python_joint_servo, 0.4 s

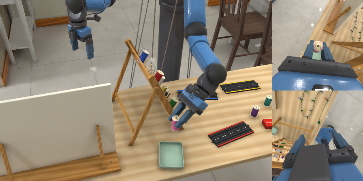R joints -26 46 68 0 -115 26, 610 48 317, 0 0 -100, 0 -100 0, 94. L joints 46 30 69 40 -78 116, 603 553 226, 68 -21 -71, -29 -96 0, 29. Torso joints 780. Base. Camera 1230 937 985, -56 -52 -65, -68 74 0
right.servo_j([-0.460, 0.810, 1.194, 0.000, -2.003, 0.460])
right.gripper.move(0.094)
left.servo_j([0.801, 0.528, 1.206, 0.700, -1.366, 2.027])
left.gripper.move(0.029)
torso.move(0.780)
base.move(0.000, 0.000, 0.000)

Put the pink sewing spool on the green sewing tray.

right.servo_j([-0.460, 0.814, 1.194, 0.000, -2.008, 0.461])
left.servo_j([0.802, 0.531, 1.207, 0.701, -1.369, 2.028])
left.gripper.move(0.019)
torso.move(0.737)
